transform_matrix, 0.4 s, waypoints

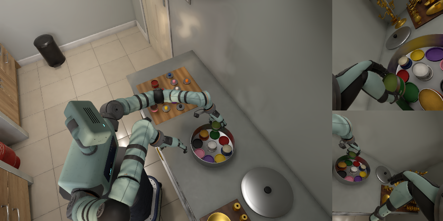R 405 20 367, 0 0 -100, 100 0 0, 81, tips 13 -10 103, 18 89 104, 3 90 105. L 617 284 126, 0 0 -100, -91 42 0, 46, tips 12 -10 104, 17 -68 105, 3 -68 105. Base. Camera 489 -365 1232, -12 55 -82, 99 8 -9
right matrix: -0.002 1.000 -0.002 0.405 1.000 0.001 -0.004 0.020 -0.004 -0.002 -1.000 0.367; gripper: 0.081; thumb: 0.013 -0.010 0.103; index: 0.018 0.089 0.104; middle: 0.003 0.090 0.105
left matrix: -0.417 -0.909 -0.004 0.617 -0.909 0.417 0.000 0.284 0.002 0.003 -1.000 0.126; gripper: 0.046; thumb: 0.012 -0.010 0.104; index: 0.017 -0.068 0.105; middle: 0.003 -0.068 0.105
base: 0.000 0.000 0.000

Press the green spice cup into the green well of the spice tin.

right matrix: -0.002 1.000 -0.002 0.404 1.000 0.002 -0.004 0.021 -0.004 -0.002 -1.000 0.368
left matrix: -0.420 -0.908 0.003 0.617 -0.908 0.420 -0.001 0.284 0.000 -0.003 -1.000 0.118; gripper: 0.031; thumb: 0.013 -0.024 0.103; index: 0.017 -0.057 0.104; middle: 0.003 -0.063 0.104
